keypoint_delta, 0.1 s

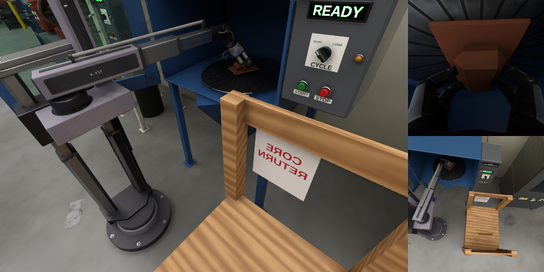R 200 507 1241, 49 86 15, -30 0 95, 63, tips 19 -33 146, 18 46 146, -18 46 146, -18 -34 146. Camera 1448, -6 65 76, 100 10 0

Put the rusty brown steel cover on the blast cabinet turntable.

R501521500495499514504499486t500532488i500450485m500450485r500545481
